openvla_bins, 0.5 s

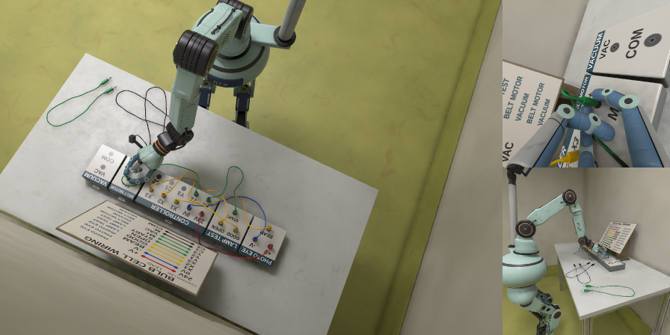R -433 31 1470, -76 61 22, 24 -5 97, 28, tips 0 28 102, 16 10 146, -17 9 146. Base. Camera 1531, 11 -30 -95

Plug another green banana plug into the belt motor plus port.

129 124 114 120 139 130 50 128 128 128 128 128 128 128 128 128 128 128 128
